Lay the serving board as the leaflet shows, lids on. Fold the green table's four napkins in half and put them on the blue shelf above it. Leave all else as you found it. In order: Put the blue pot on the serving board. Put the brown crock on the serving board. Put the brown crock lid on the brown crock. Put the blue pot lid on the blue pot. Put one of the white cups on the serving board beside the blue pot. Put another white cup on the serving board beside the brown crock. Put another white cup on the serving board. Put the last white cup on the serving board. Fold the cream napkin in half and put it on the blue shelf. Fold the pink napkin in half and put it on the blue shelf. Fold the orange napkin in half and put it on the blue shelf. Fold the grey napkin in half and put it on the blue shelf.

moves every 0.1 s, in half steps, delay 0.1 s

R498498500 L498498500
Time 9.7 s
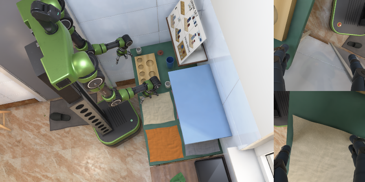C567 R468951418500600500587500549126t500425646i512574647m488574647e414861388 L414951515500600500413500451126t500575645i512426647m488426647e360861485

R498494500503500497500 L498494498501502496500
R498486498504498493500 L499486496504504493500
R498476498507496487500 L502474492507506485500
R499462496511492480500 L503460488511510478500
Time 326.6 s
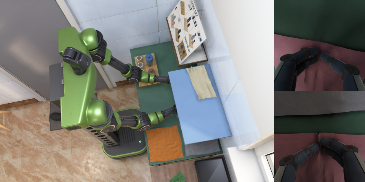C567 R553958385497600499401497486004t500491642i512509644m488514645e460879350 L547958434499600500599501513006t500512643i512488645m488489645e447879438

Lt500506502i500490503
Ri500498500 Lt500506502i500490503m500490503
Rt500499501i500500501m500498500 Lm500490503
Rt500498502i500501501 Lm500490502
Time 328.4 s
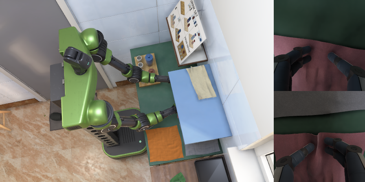C567 R552957385499600499401499489023t500479645i512519647m488519647e458881349 L547957433497600500599503510037t500528646i512474647m488475647e447879438

R490496498t500497500i500503500m500503500 L504498499500504500500i500497500
R492498498t500496500i500505500m500505500 Lt500502500i500496500m500495500
Ri500503500 Lt500501500i500498500m500498500
L500500500t500505500i500495500m500495500
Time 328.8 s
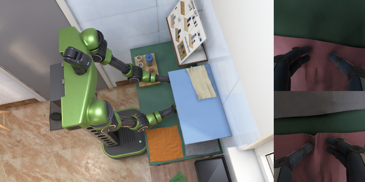C567 R551956385499600500400499490031t500475645i512524647m488523647e456882349 L548957433497600500600503508042t500530646i512471647m488471647e448878438

R496500499 L498502500
hold
R498502500 L498504500
hold
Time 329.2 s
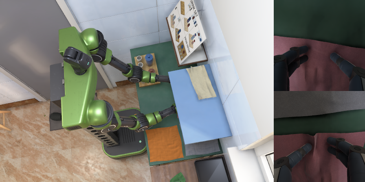C567 R550957385499600500400499490033t500474645i512525647m488525647e456882349 L548957433497600500600503508049t500533646i512467647m488468647e448878438

hold
Lt500502500
hold
Lt500503500
hold
Lt500504501
hold
Lt500504501
hold
Lt500505501
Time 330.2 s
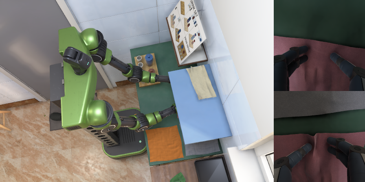C567 R550957385499600500400499490033t500474645i512525647m488525647e456882349 L548957433497600500600503508049t500533645i512467647m488467647e448878438

hold
L500500500
L500496500
L504496501
L506496501
Lt500503500
R496498499 L504498501
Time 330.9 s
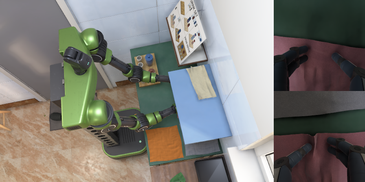C567 R551957385499600500400499490033t500474645i512525647m488525647e456882349 L549957433497600500600503508053t500537646i512467647m488467647e449878438

Lt500499500
L500500500t500497500
hold
hold
Lt500498500
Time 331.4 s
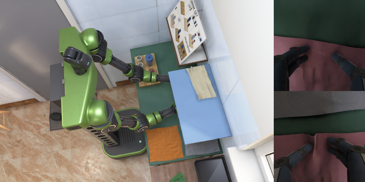C567 R550957385499600500400499490033t500474645i512525647m488525647e456882349 L549957433497600500600503508052t500536646i512467647m488467647e450877438

Lt500498499
Lt500497499
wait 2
Lt500501500
hold
R498500500 L498500500
R498504500 L498502500
R498508500 L498506502
R498510500 L498510502
R500512500
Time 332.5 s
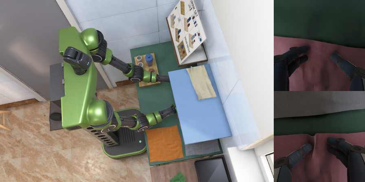C567 R550957385499600500400499490033t500474645i512525647m488525647e456882349 L549957433497600500600503508049t500534645i512467647m488467647e450877438

R498512500 Lt500501501
hold
R498510500t500499501m500499500
R498508500 Lt500502501
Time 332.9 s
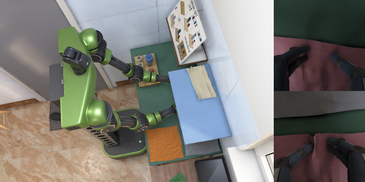C567 R550958385499600500400499490034t500475645i512525646m488526646e457881349 L549957433498600500600502508049t500533645i512467647m488467647e450877438

Rt500498501
hold
Rm500498500
Rt500497501 Lt500504502
Ri500498500
hold
Rt500496501m500498500 L496510501500500502500
L496508501500500500500t500505501
Rm500498500
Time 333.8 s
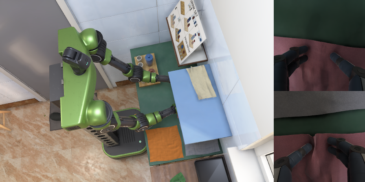C567 R550958385499600500400499490033t500475645i512525647m488526647e457881349 L549957433499600500600501508049t500533646i512467647m488467647e450877438

R498508500
Rt500496501m500497500 Lt500505500
R498506500
Lt500501500i500502500m500502500
Rt500495501 L498508500i500501500m500501500
Lt500495499i500504499m500504499
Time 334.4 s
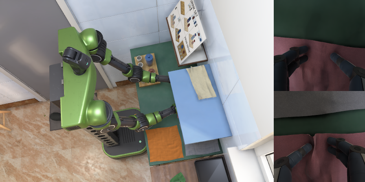C567 R550958385499600500400499490033t500474645i512525647m488525647e457881349 L549957433499600500600501508049t500533645i512467647m488468647e449877438

Lt500492499i500507499m500506499
L496508501t500490498i500508499m500507499
R498508500 L494508501t500492498i500505499
Ri500500501 Lt500494500
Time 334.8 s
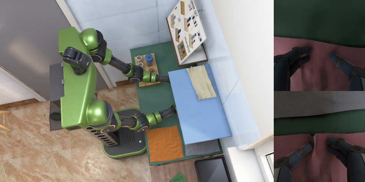C567 R550958385499600500400499490033t500474645i512524646m488525647e457881349 L550958433499600500600501508038t500528644i512473646m488473646e450877438

Lt500498500i500501500
Lt500500501i500500501m500500501
hold
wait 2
Ri500501500
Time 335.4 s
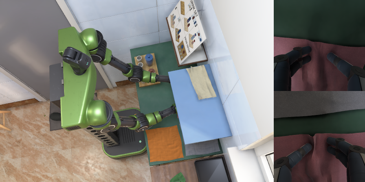C567 R550958385499600500400499490033t500474645i512524647m488524647e457881349 L549958433499600500600501508034t500526644i512475646m488475646e450877438

Rt500495502m500499500
hold
Rt500500501i500498499m500497499 L496508501500500500500t500498500i500501500m500501500
R498506500500500500500t500505499i500495499m500495499 Lt500494499i500504499m500504499
Rt500509497i500491498m500491498 Lt500488497i500509498m500509498
R496506499500500500500t500514495i500489497m500489497 L496508501500500500500t500480493i500515496m500515496
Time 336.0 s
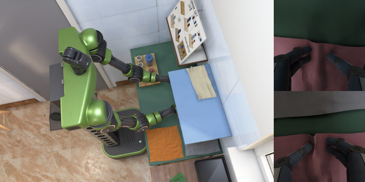C567 R551958385499600500400499490030t500476645i512523646m488522646e457881349 L549958433499600500600501508033t500525644i512475646m488475646e449877438

Rt500518493i500487496m500487496 Lt500478491i500518494m500519494
R496504499t500512496m500490497 Lt500486495i500515496m500517496
R500504500t500503500i500495500m500496500 Lt500497501i500506500m500509499
Rt500497503i500500502m500501502 L498500500t500503504i500500502m500501502
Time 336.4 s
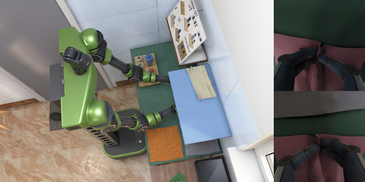C567 R550959385499600500400499490001t500492639i512510643m488510643e456882349 L549959434499600500600501508000t500505637i512490642m488490642e449878438

R498504500t500495503i500503502m500503502 L496504499t500505504i500499502m500499502
Rt500495503i500503502m500503502 Lt500505504i500498502m500498502
R498508500m500503502 Lt500505503m500497502
Rt500496502i500504502m500504502 L498508500i500497502
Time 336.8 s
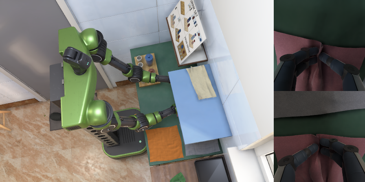C567 R550958385500600500400500490003t500489642i512509644m488509644e457881349 L549958434499600500600500508001t500508642i512490643m488491643e449877438

Ri500504502m500504502 Lt500505502i500496502m500496502
R496508499t500494502i500506502m500506502 Lt500508502i500494502m500494502
Rt500492503i500508503m500508503 L496508499t500512503i500491503m500491503
Rt500491503i500509503m500509503 Lt500512503i500490503m500490503
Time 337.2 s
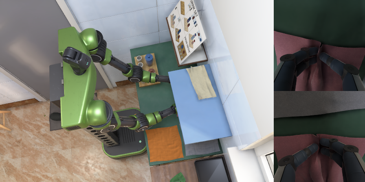C567 R551958385500600500400500490004t500489643i512510644m488510644e457881349 L549958434500600500600500508003t500509642i512490644m488490644e449877438

R496506499t500491503i500510503m500510503 L494508499t500512503i500489503m500489503
R494508499t500490503i500511503m500511503 L494508499t500512503i500489503m500488503
Rt500490503i500511503m500511503 Lt500512503i500488503m500488503
Rt500490503i500510503m500511503 Lt500511503i500489503m500489503
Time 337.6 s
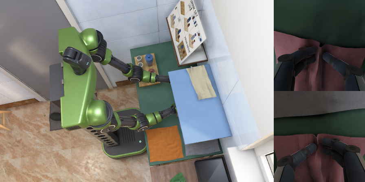C567 R551958385500600500400500490013t500484644i512514645m488514645e457881349 L550958434500600500600500508015t500517644i512485645m488485645e449877438

R494508499t500493503i500508503m500508503 L494508501t500508503i500491503
Rt500499500i500503501m500502501 Lt500501501i500498501m500498501
Rt500505498i500498499m500497499 Lt500494498i500505499m500505499
Rt500509497i500494498m500493498 Lt500488496i500509497m500510497
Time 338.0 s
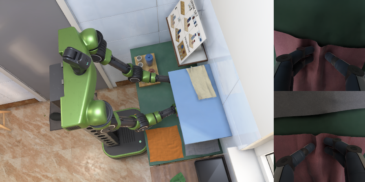C567 R551958385500600500400500490019t500481645i512517646m488518646e457881349 L550958433500600500600500508023t500521645i512481646m488480646e449877438

R495508497t500510497i500493498 L494508501i500509497
R498506498t500508498i500494499m500493499 Lt500493498i500507498
Rt500503499m500495499 Lt500499500i500503500m500504500
Rt500499501i500499501m500497500 Lt500503502i500500501m500502501
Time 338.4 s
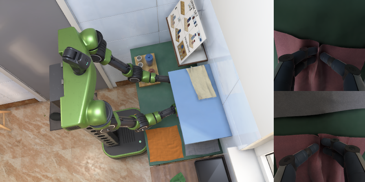C567 R550958385499600500400499490005t500491642i512512644m488514645e456882349 L549958433499600500600501508006t500510642i512488644m488486644e449878438

Rt500497501i500501501 Lt500504502i500498501m500501501
Rt500496502i500502501m500498501 Lt500504502i500498501m500501501
Rt500496502i500503501 Lt500504502m500500501
Rm500499501 Li500498502
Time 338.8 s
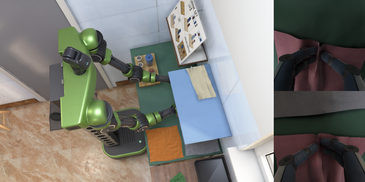C567 R550958385499600500400499490008t500488644i512511645m488515645e457881349 L549958434499600500600501508009t500512643i512487645m488485645e449877438

Rt500498501 L498506500
Li500499501
Rt500506498i500496499m500493499 L498506500t500495498i500505498m500507498
R498504498t500515493i500489496m500486495 Lt500486494i500512496m500514496
Rt500521488i500483493m500480492 L498504500t500479489i500517492m500519492
Rt500517490i500485493m500481492 Li500515494m500518493
